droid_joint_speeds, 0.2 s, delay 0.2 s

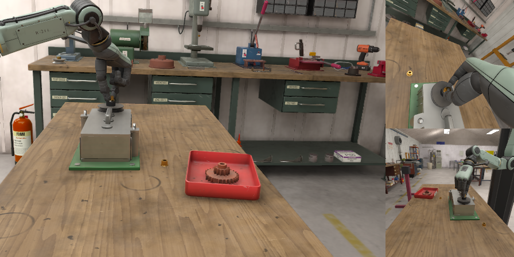R joints 50 7 100 19 -76 -30, 478 -344 137, 0 1 -100, 95 -33 0, 2, tips 19 41 148, 21 71 150, 8 52 81, -13 49 72. Torso joints 834. Base. Camera -639 -775 364, 95 15 -26, 17 -98 6

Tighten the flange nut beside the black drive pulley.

[-0.33, -0.07, 0.08, -0.87, 0.06, 1.39, 1.00, 0.000, 0.000, 0.000, 0.000, 0.000, 0.000, 0.000, 0.005, -0.005, 0.000, 0.004, -0.008, 0.000, 0.000, 0.000, 0.00]
